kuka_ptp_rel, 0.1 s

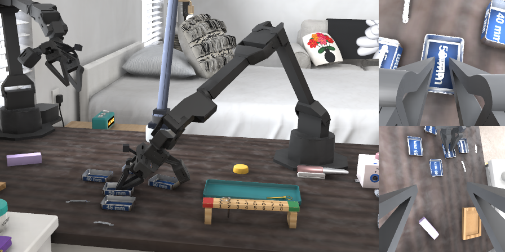R joints 51 -12 110 2 47 135, 313 -146 945, 34 46 -82, 92 0 39, 66. L joints 42 34 91 -138 -28 -64, 439 41 732, 18 -58 -79, -96 -29 0, 19. Camera 1508 486 1203, -93 -24 -26, -26 97 2

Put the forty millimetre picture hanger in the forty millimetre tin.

L: GRIP(11.6)
